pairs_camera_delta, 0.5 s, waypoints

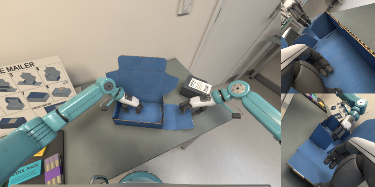R 241 95 592, -18 59 79, -98 -20 -7, 44, tips 15 17 124, 21 76 125, 4 76 125. L -44 97 641, 0 61 79, -100 0 0, 37, tips 15 -19 124, 21 -71 125, 4 -72 125. Base. Head 0 52. Camera 581, 0 -62 -79

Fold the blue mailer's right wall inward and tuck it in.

R: position x=-9 y=+14 z=+22 rotation rx=+0.4 ry=-2.8 rz=+2.7 grip=+9 thumb thumb_x=+0 thumb_y=-4 thumb_z=+0 index index_x=+0 index_y=+5 index_z=+0 middle middle_x=+0 middle_y=+5 middle_z=+0 | L: position x=-2 y=+9 z=+9 rotation rx=-0.1 ry=+0.2 rz=-0.2 grip=-16 thumb thumb_x=+0 thumb_y=-9 thumb_z=-1 index index_x=+0 index_y=+4 index_z=+0 middle middle_x=+0 middle_y=+1 middle_z=+0 | base forward=+0 left=+0 turn_left=+0.0
